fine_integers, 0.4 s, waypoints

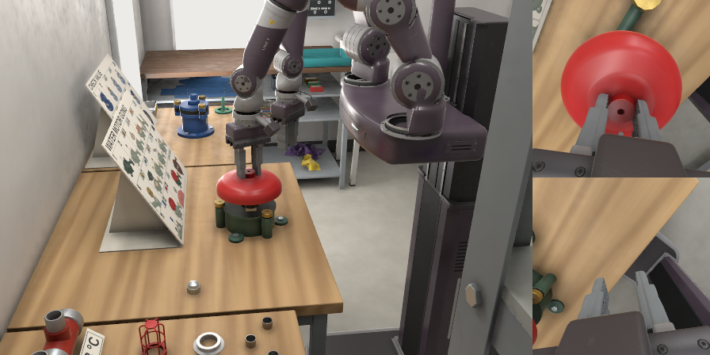R 285 -125 993, 0 0 -100, -69 -73 0, 34. L 408 76 1007, 0 0 -100, -92 -39 0, 31. Base. Camera 487 1242 1545, -9 -90 -43, -99 11 -1
28545,-12512,99278,29173,-11612,61,3438,40775,7624,100741,-26215,17276,-12,3148,0,0,0

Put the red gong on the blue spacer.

28554,-12505,99275,29167,-11612,61,3438,40786,7669,99395,-26216,17277,-5,130,22,8,0
